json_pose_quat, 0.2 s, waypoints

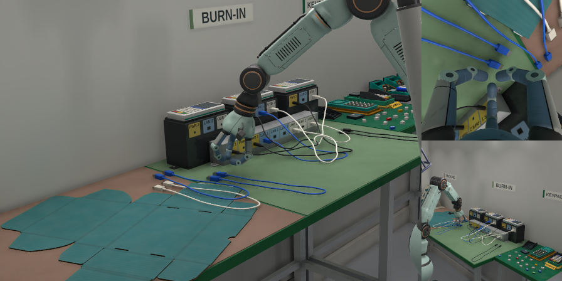R 488 250 843, 30 19 -94, 92 22 33, 16, tips 0 -16 133, 14 8 133, -14 9 133. Base. Camera -580 1333 1338, 69 -67 -27, -70 -71 -6
{"arm": {"position": [0.488, 0.250, 0.843], "rotation": [0.062, 0.602, 0.778, 0.167], "gripper": 0.016, "thumb": [0.000, -0.016, 0.133], "index": [0.014, 0.008, 0.133], "middle": [-0.014, 0.009, 0.133]}, "base": [0.000, 0.000, 0.000]}

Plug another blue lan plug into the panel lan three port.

{"arm": {"gripper": 0.009, "thumb": [0.000, -0.004, 0.131], "index": [0.014, 0.009, 0.133], "middle": [-0.015, 0.009, 0.133]}}
